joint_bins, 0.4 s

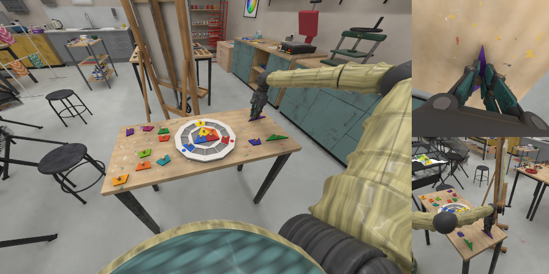R joints 137 62 27 90 -70 -71 -79, 726 -610 835, 0 -1 -100, 100 4 0, 13. Torso joints 496. Base. Head -21 43. Camera 128 -31 1350, 68 -26 -68, -36 -93 0

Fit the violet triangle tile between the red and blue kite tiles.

131 127 127 129 129 126 132 0 128 128 128 128 128 128
